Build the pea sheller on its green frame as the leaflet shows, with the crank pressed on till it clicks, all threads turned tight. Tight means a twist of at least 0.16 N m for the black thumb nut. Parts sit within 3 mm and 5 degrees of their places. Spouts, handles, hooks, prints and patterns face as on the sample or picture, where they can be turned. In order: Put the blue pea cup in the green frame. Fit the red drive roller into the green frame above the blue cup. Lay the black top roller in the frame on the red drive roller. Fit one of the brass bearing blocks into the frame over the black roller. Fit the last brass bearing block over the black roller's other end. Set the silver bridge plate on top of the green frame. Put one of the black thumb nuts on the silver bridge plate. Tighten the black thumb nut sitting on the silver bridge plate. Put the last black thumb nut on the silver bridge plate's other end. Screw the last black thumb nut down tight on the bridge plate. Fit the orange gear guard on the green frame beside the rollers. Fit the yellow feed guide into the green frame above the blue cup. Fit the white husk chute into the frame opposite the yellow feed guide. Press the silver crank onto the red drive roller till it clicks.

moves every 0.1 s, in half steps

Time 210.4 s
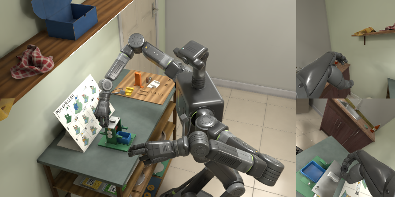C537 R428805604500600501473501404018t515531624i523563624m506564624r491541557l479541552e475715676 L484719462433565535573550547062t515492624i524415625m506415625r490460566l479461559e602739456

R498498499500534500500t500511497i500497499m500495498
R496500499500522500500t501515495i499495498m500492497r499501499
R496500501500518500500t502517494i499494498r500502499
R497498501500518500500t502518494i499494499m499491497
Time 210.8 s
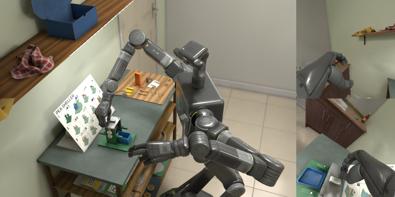C537 R428805603500600500455500411017t515531624i523563624m506564624r490542556l478541551e476708672 L484719462433565535573550547062t515492624i524415625m506415625r490460566l479461559e602739456

R497498501500518500500t502519494i499494499
R497500503502520501500i499493499e503478480
R495500503502518501500t501516495i499494498e502486488
R497500503500518500500t501515495m500492497e501494496
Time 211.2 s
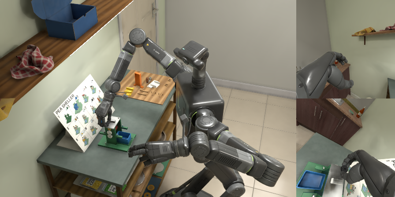C537 R428805603500600501444501417017t515531624i523563625m506564624r490543556l478541551e476704668 L484719462433565535573550547062t515492624i524415625m506415625r490460566l479461559e602739456

R497500503500518500500t500514496i499495499m500493498e503496499
R497500503500520500500t500513496i500496499e502498501
R497500501500520500500t500512497
R499502502501530498500t500511497i500496499m500494498
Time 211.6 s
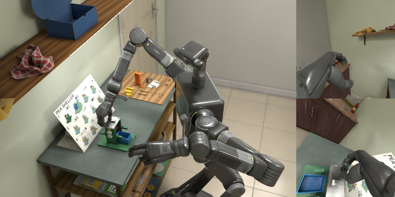C537 R429805603500600500434500425018t515531624i524563625m506564625r490543556l478541551e477703668 L484719462433565535573550547062t515492624i524415625m506415625r490460566l479461559e602739456

R497502501500546500500t500506499i499499500m500496499
R497500503500562500500i499500500m500497499
R494498504499568502500t502506499
R495500503500582500500r500500501
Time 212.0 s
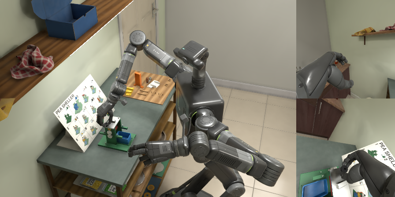C537 R428804603500600500412501453019t515531624i523564625m506565625r490543556l478541551e475712675 L484719462433565535573550547062t515492624i524415625m506415625r490460566l479461559e602739456

R495500503499592502500t500503499i500499500m500497499
R497500503500582500500t499502500m500499500r499500500
R497500503500558500500t499500500i500501500m500501500r500500499
R497500503500518500500t500499500m500502500
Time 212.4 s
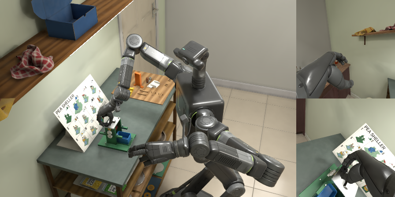C537 R428804603500600500400500503020t514529625i523564625m506565625r490543556l478541551e470713668 L484719461433565535573550547062t515492624i524415625m506415625r490460566l479461559e602739456

R499500504500482500500i500503500m500502500
R499500504500442500500t500499499i500503500m500503500
R499500504501416498500i500501500m500501500
R499500504500412500500
